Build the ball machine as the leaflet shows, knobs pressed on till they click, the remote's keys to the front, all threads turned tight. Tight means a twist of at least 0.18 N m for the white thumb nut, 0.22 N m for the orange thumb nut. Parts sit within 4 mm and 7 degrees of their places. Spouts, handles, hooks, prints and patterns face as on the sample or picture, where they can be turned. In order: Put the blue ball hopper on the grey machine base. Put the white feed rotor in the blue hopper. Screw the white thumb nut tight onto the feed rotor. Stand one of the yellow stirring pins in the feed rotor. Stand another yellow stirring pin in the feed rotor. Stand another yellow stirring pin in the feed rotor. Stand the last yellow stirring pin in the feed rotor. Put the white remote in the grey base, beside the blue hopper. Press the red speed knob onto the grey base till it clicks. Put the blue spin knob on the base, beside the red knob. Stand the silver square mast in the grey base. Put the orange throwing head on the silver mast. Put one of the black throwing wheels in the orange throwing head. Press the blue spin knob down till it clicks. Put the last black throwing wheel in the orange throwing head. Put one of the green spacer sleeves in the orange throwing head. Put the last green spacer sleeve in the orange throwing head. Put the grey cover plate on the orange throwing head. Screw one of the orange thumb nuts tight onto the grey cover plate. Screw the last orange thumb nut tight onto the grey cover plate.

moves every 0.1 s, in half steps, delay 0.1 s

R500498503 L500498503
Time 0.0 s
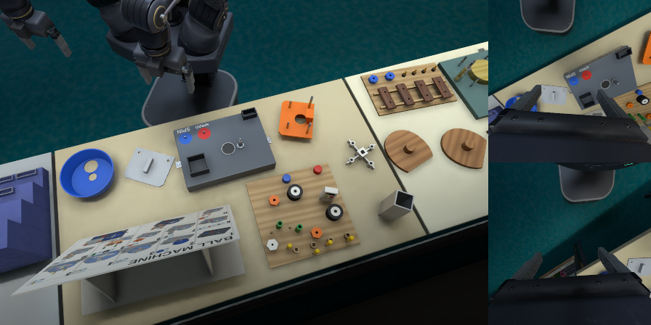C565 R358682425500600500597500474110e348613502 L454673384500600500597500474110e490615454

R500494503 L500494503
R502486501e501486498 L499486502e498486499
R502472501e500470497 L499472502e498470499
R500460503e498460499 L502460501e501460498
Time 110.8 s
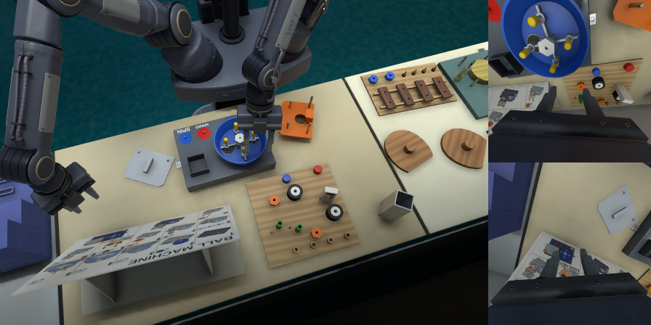C565 R405690309500600500571500570041e419595377 L520695344499595468600500497050e546583411

L591494461518510499500
L594500457520508500500
L591506458518508499500
L591512458520508497500
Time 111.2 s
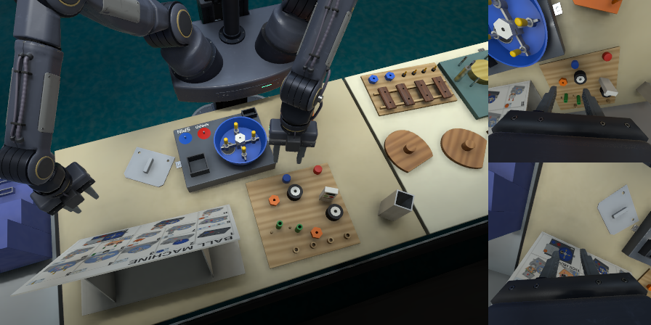C565 R405690309500600500571500570041e419595377 L537695336498598480600500491050e563589404

L590516459520508497500
L589522461517508497500
L585528463517508497500
L573532469514508498500
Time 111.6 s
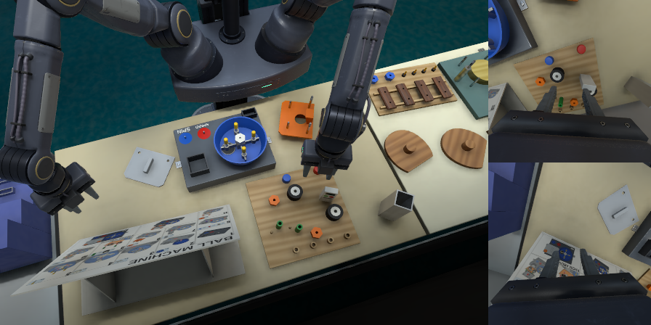C565 R405690309500600500571500570041e419595377 L556700327499600495599500485050e571599394

L555534476511506498500
L535532486
L516526495
hold
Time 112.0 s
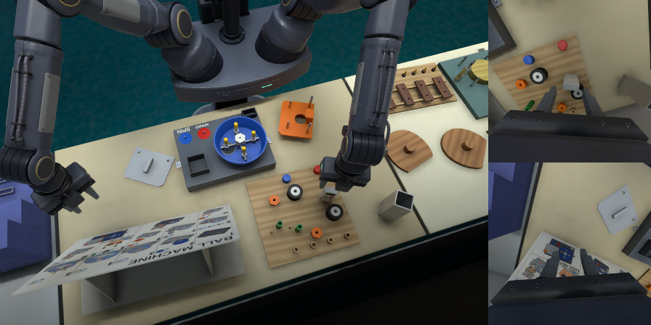C565 R405690309500600500571500570041e419595377 L564707323499600500598501482050e574606389

L500502503501500498500
L500498503
hold
L502498501
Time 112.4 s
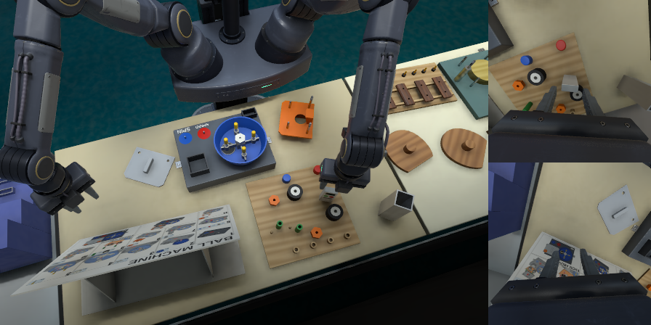C565 R405690309500600500571500570041e419595377 L564707323500600501598500482050e574606388

hold
hold
hold
hold
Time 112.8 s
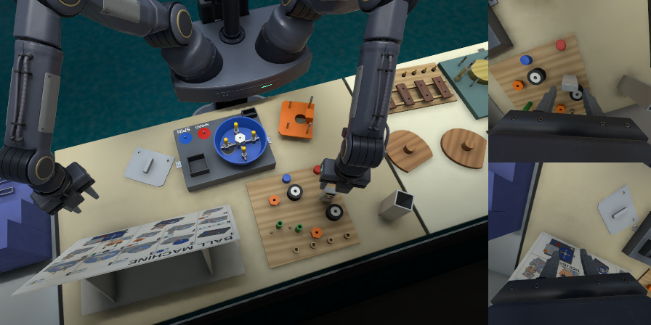C565 R405690309500600500571500570041e419595377 L564707323500600501598500482050e574606388

hold
hold
L500520503
L500540503497502500500
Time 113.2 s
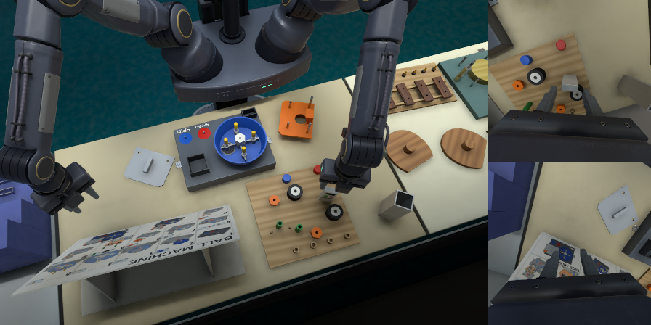C565 R405690309500600500571500570041e419595377 L564709323500600501598500482050e574607388

L502544504
L502532504
L500518503
hold
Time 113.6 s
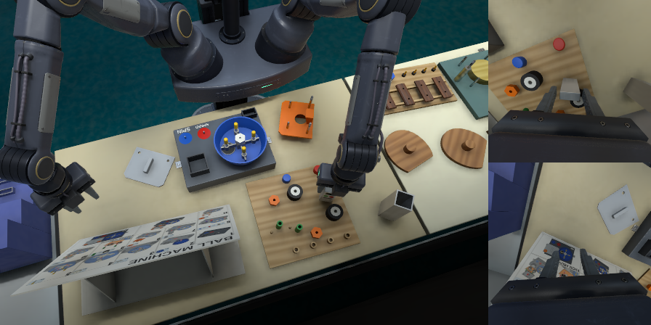C565 R405690309500600500571500570041e419595377 L564716323500600500598500481050e574610385

hold
L502498501500500500460
L502498501500500500460
L500498503500500500460
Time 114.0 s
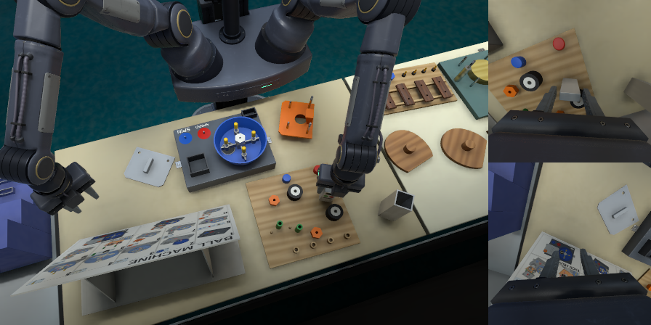C565 R405690309500600500571500570041e419595377 L564716323500600500598500482050e574610385

hold
L500498503500500500463
hold
hold
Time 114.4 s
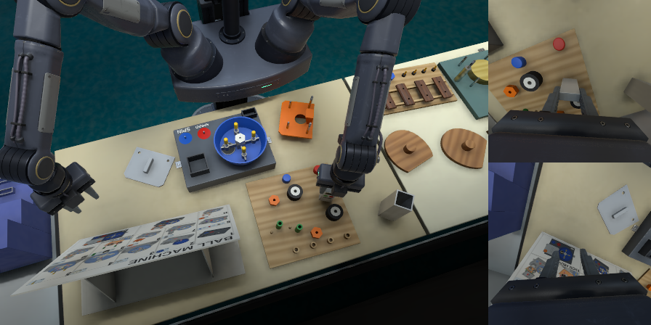C565 R405690309500600500571500570041e419595377 L564716323500600500598500482036e574610385

L502500501
hold
hold
hold
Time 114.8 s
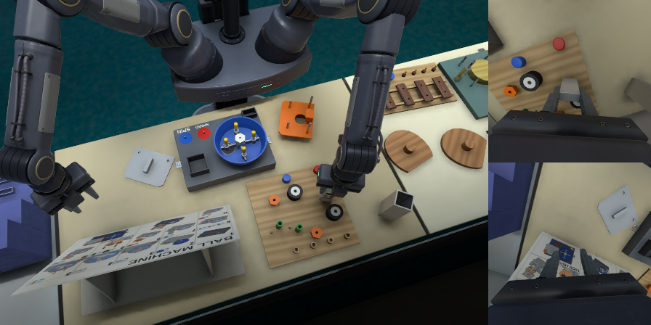C565 R405690309500600500571500570041e419595377 L564716323500600500598500481036e574610385

hold
L498476506500504500500
L493454512500512500500
L479440529499530502500
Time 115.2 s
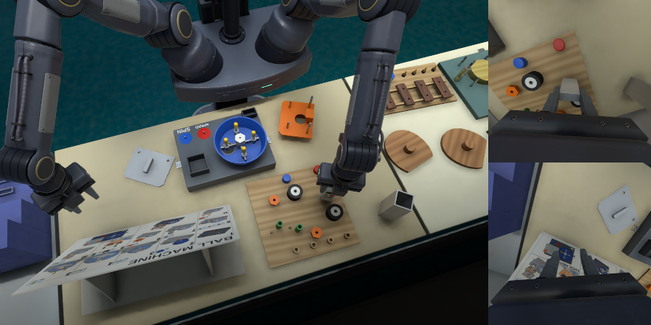C565 R405690309500600500571500570041e419595377 L563711324500600500597500478036e574607387

L463438547500550500500
L454444558500562500500
L451454563500566500500
L452464561500566500500
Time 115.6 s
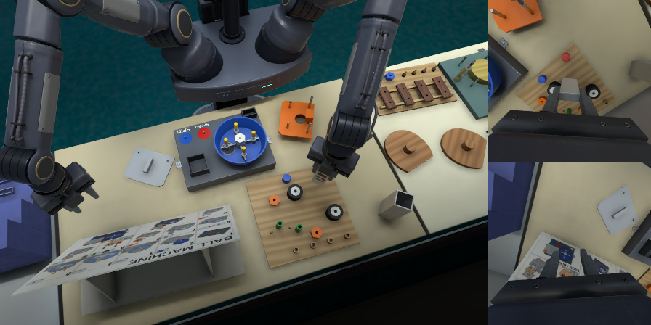C565 R405690309500600500571500570041e419595377 L554700335500600499580500440036e575597397

L452468561500568500500
L451470563500568500500e511480533
L452474561502566501500
L452476561502568501500
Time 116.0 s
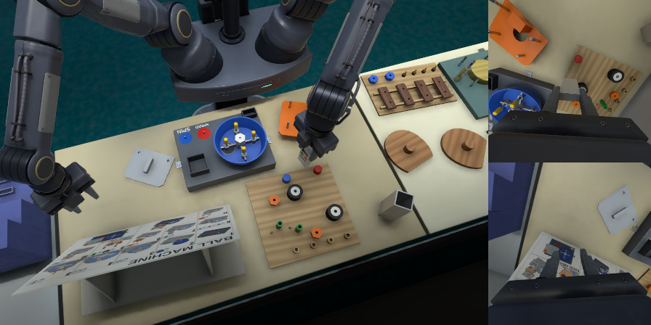C565 R405690309500600500571500570041e419595377 L544694348500600499540500409036e576592405

L450480560500566500500
L449482562500568500500
L452484561500566500500
L453486560500566500500
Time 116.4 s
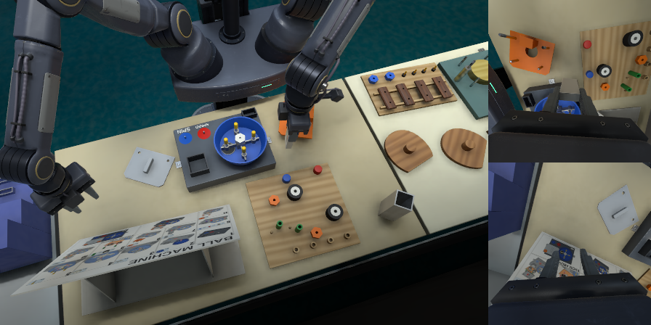C565 R405690309500600500571500570041e419595377 L533690361500600499491499400036e576589411

L452488561500566500500
L452490561502566501500
L451492563502566501500
L451496563502566501500
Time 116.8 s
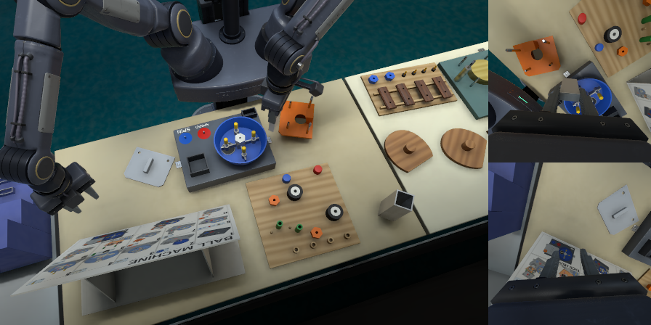C565 R405690309500600500571500570041e419595377 L522688374500600500444500417036e575587413

L452500561500566500500
L452508559500566500500
L454516558500564500500
L460528550502554501500
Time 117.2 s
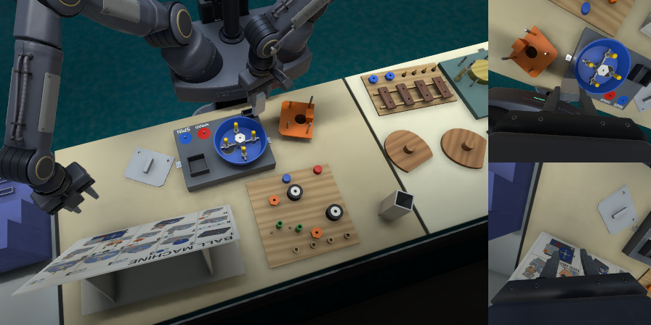C565 R405690309500600500571500570041e419595377 L512690386500600500411500454036e572587410

L471538539502540501500
L485536521499522502500
L496526509499508502500
L500514503
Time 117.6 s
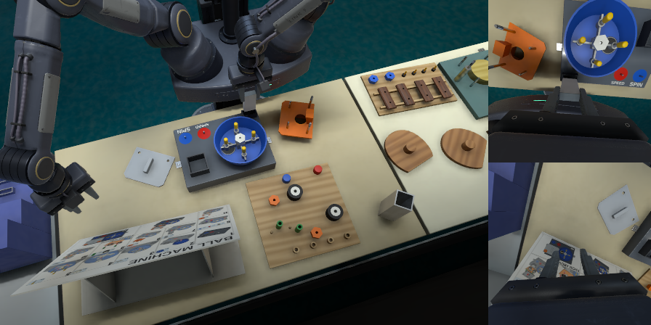C565 R405690309500600500571500570041e419595377 L507697391500600500404500473036e568590404

L502504504
hold
hold
hold
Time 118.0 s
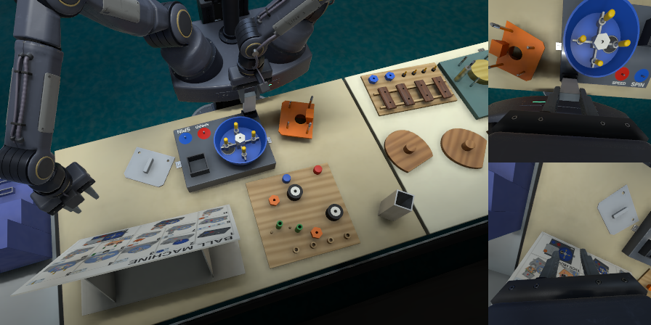C565 R405690309500600500571500570041e419595377 L507698392499600500404499472036e568590403

hold
hold
L502506501
L503514500
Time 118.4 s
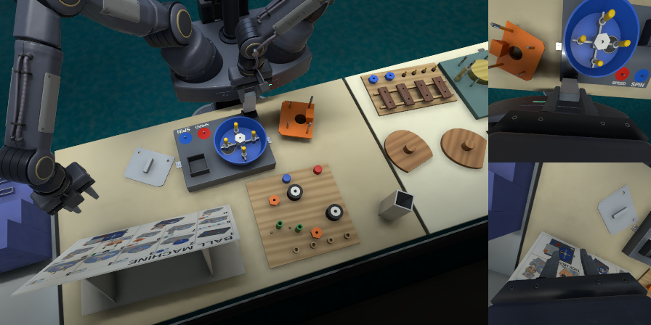C565 R405690309500600500571500570041e419595377 L507698391499600500404499472036e567590403

L502520501
L500520503
L500512503
hold
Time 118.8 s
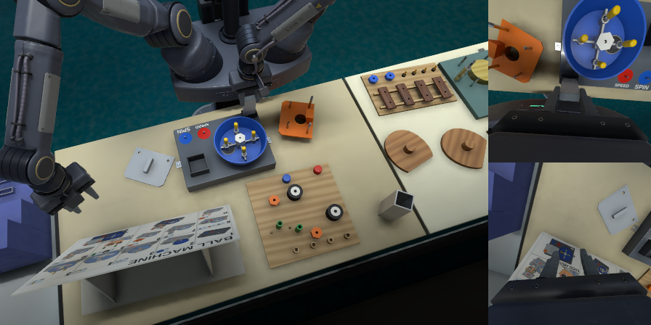C565 R405690309500600500571500570041e419595377 L507702391499600500404500472036e566592400

hold
L502508501
L502516501
L502518501
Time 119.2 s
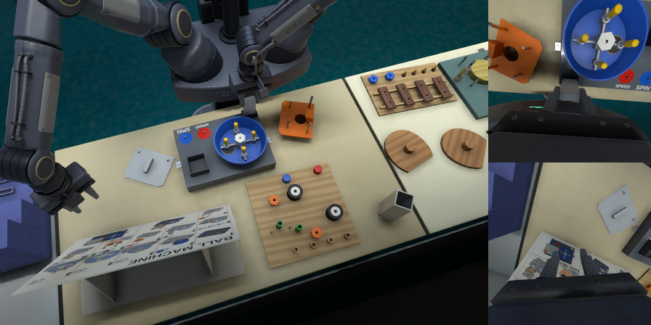C565 R405690309500600500571500570041e419595377 L507704391499600500404500472036e565593399

L500514503500500500510
L500508503
hold
hold
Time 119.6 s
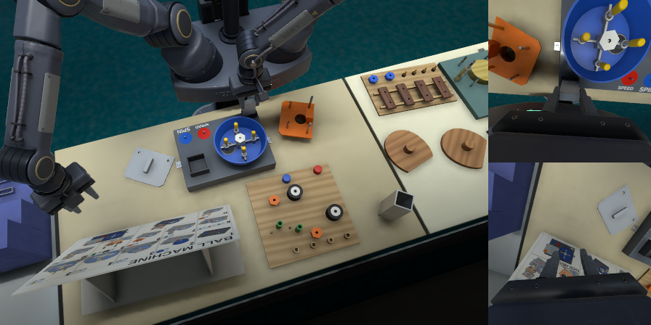C565 R405690309500600500571500570041e419595377 L507706391500600500404500472040e564593398

hold
hold
hold
hold
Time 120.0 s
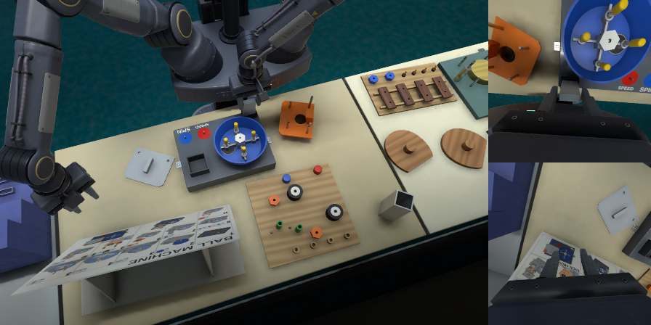C565 R405690309500600500571500570041e419595377 L507706391500600500404500472046e564594398

L502476501
L506452499498496499500
L518448489498486499500
L533458475500472500500
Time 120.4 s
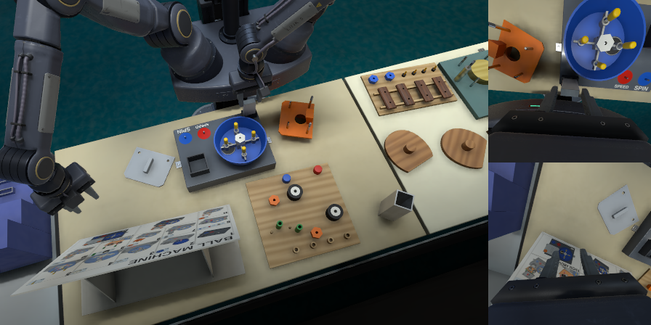C565 R405690309500600500571500570041e419595377 L509699390500600500405500468046e568590403

L556480454502454501500
L575498439500438500493
L583514435500432500500
L582524433500432500500
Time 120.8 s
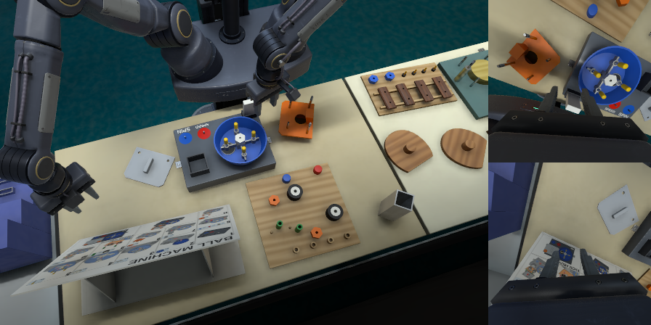C565 R405690309500600500571500570041e419595377 L525698376499600501431500428046e576590409

L582532433498434499500
L580536435498434499500
L580542435498434499500
L578544436498436499500
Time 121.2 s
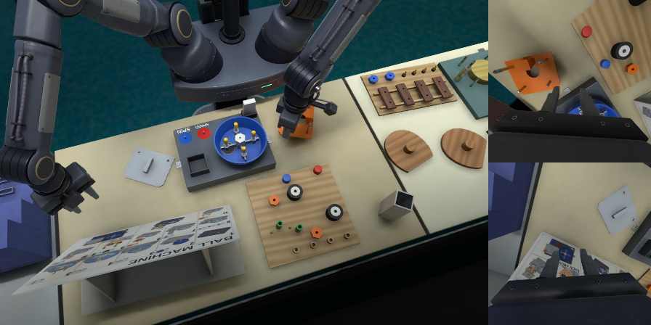C565 R405690309500600500571500570041e419595377 L540706363499600500468500405039e580594405

L576546437498438499500
L574550440500440500500
L566550447500446500500
L554546458498456499500
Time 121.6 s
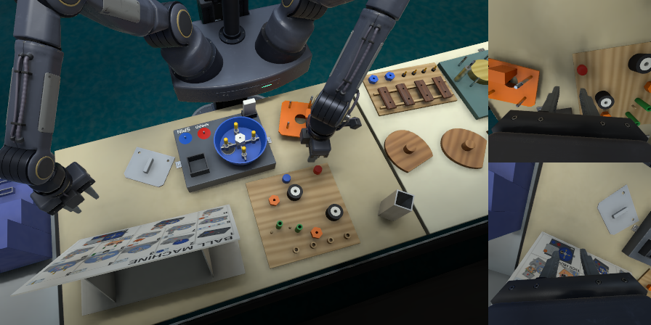C565 R405690309500600500571500570041e419595377 L556716350500600501512501401039e583602398

L532534474498472499500
L517526487498486499500
L507512498498494499500
hold
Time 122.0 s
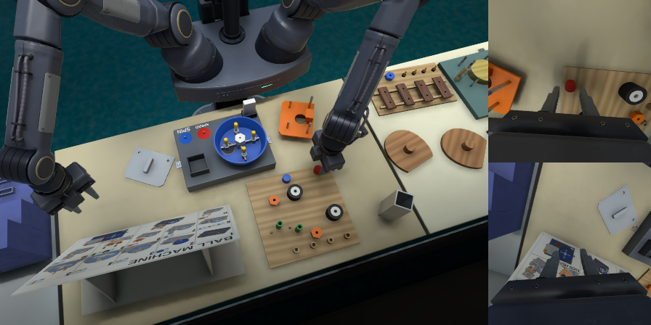C565 R405690309500600500571500570041e419595377 L561722346500600500526500403039e583606394

hold
hold
hold
hold
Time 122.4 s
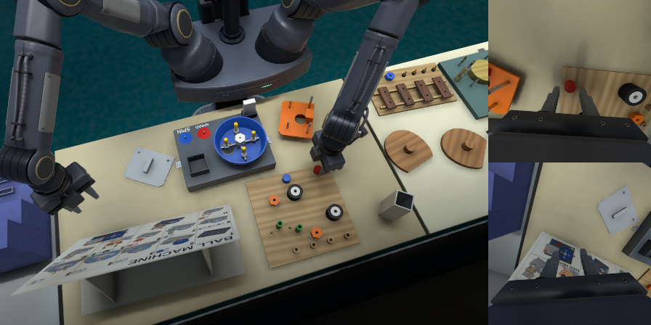C565 R405690309500600500571500570041e419595377 L561722346500600500526500403039e583605394

hold
hold
hold
L502514501
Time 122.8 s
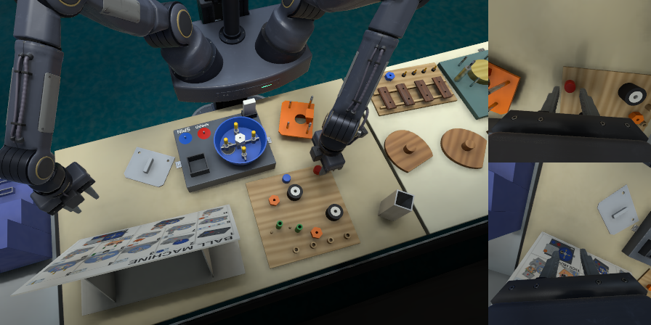C565 R405690309500600500571500570041e419595377 L561722346500600500526500403039e583605394

L502530501
L502534501502502501500
L500526500
hold
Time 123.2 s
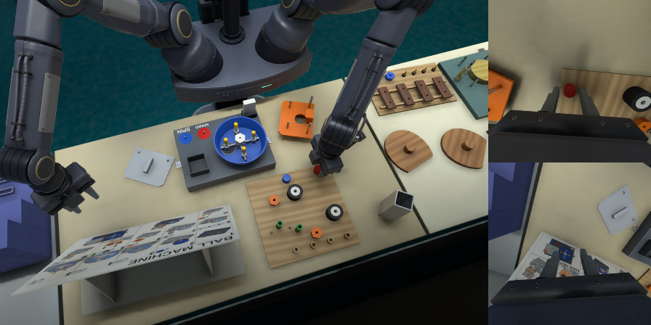C565 R405690309500600500571500570041e419595377 L561729346500600501525501403039e583609390

L502502501
hold
L500500503500500500461
hold
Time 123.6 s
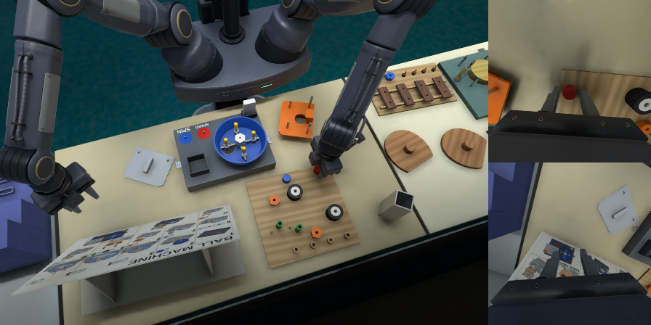C565 R405690309500600500571500570041e419595377 L561729346500600500525500403039e583610390

hold
hold
hold
hold
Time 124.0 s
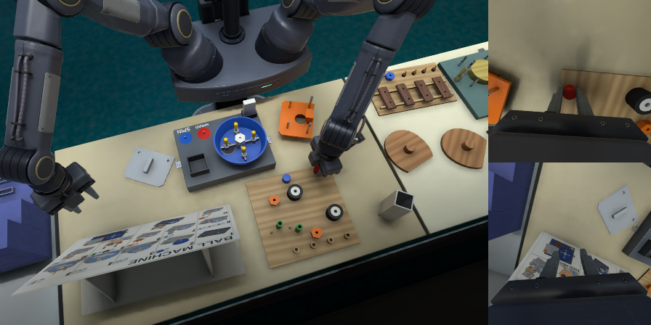C565 R405690309500600500571500570041e419595377 L561729346500600500525500403024e583610390

hold
hold
L498470503
L492440504
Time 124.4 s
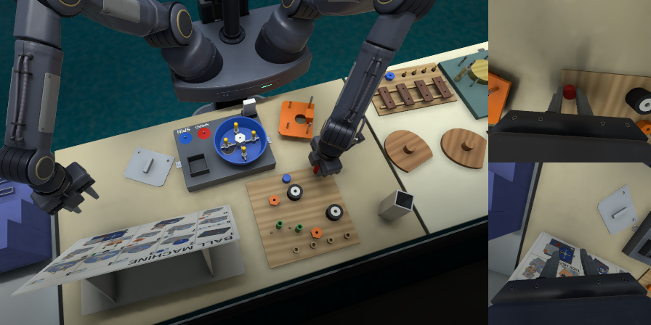C565 R405690309500600500571500570041e419595377 L560727346500600501525501403024e583608391

L470420510
L447416521500498500500
L428424526e475456531
L415434531
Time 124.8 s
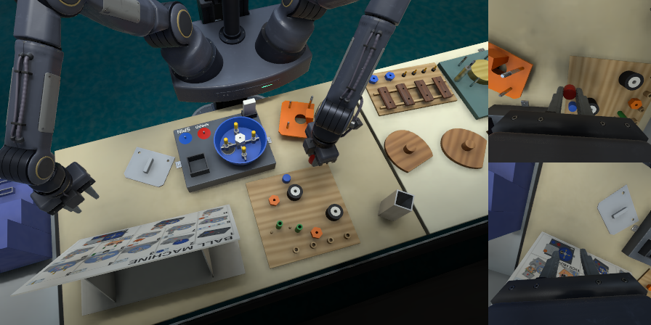C565 R405690309500600500571500570041e419595377 L550710349500600500526500403024e579598399

L406448533
L399456535
L398466537
L397472535
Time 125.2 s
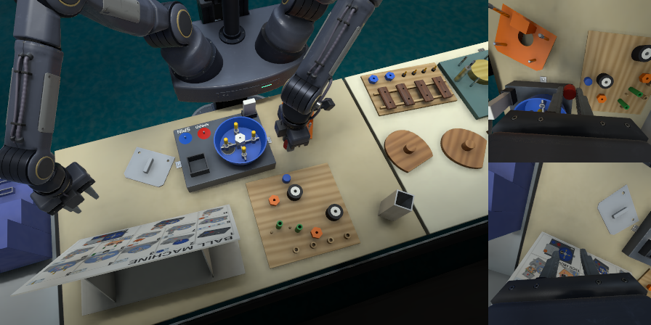C565 R405690309500600500571500570041e419595377 L529700356500600500526500403024e569592401

L395480537
L394484536499498502500
L395490537
L394496539
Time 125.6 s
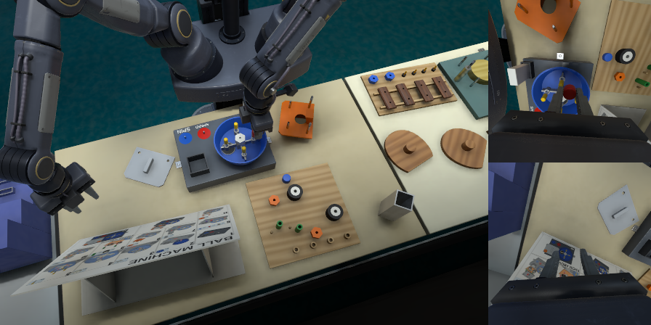C565 R405690309500600500571500570041e419595377 L506697364500600500527500404024e556590400

L395504537
L397512535
L399524535502498501500
L403536533
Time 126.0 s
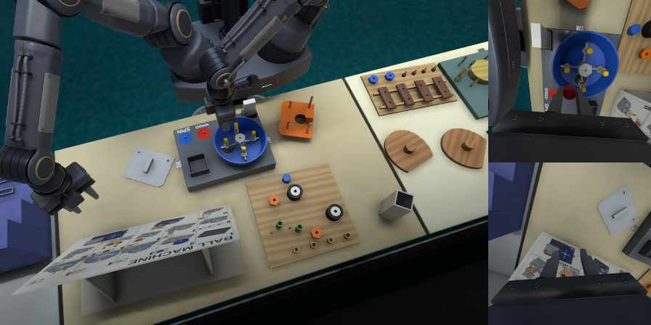C565 R405690309500600500571500570041e419595377 L483700371500600500528500404024e540593397

L425550527
L449560519
L476552509
L494534505
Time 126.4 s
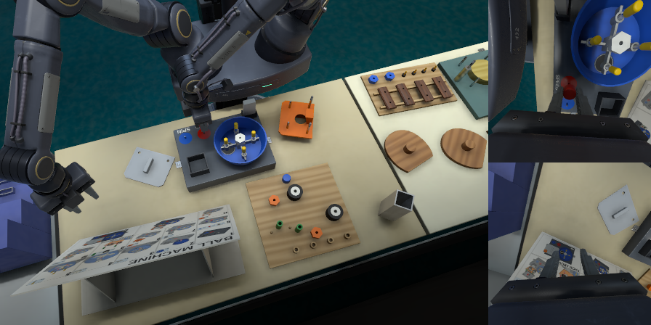C565 R405690309500600500571500570041e419595377 L471711375500600501528501404024e526600393

L500516503
hold
hold
hold
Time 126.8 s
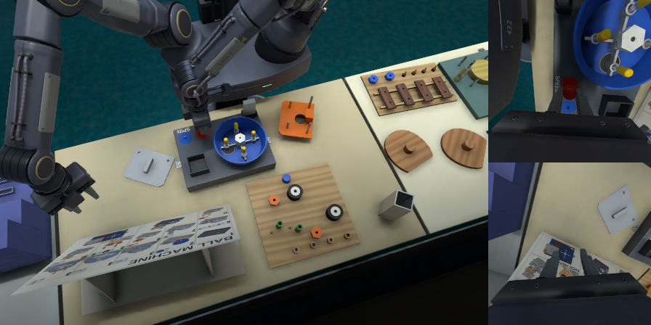C565 R405690309500600500571500570041e419595377 L471714375500600500528501404024e525601392

hold
hold
hold
L502506501
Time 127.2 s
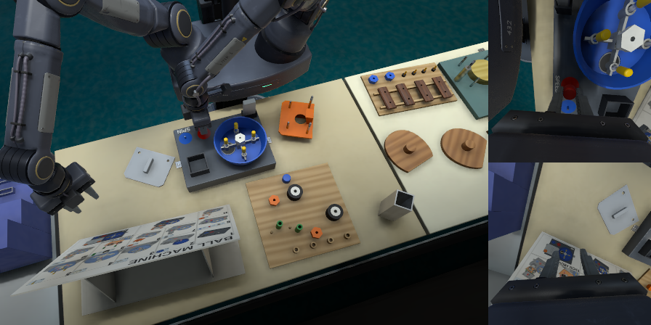C565 R405690309500600500571500570041e419595377 L471714375500600500528501404024e525601392

L503514500
L502520501
L502520501
L502512504
